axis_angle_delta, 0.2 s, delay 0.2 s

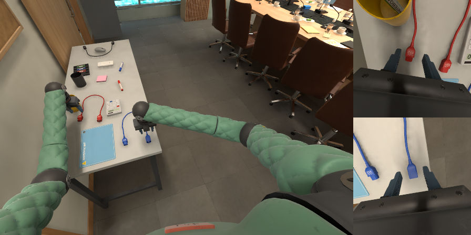R 699 0 80, 18 0 -98, 3 -100 1, 50. L 976 409 72, 20 -3 -98, -14 -99 0, 51. Base. Camera 142 -18 827, 62 -17 -76, -27 -96 0

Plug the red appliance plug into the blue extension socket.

right position: 0.0 0.7 -1.5; rotation: 0.01 -0.98 0.19 0.9
left position: 0.1 0.5 -0.7; rotation: 0.07 -0.16 0.98 0.5
base: 0.0 0.0 0.0
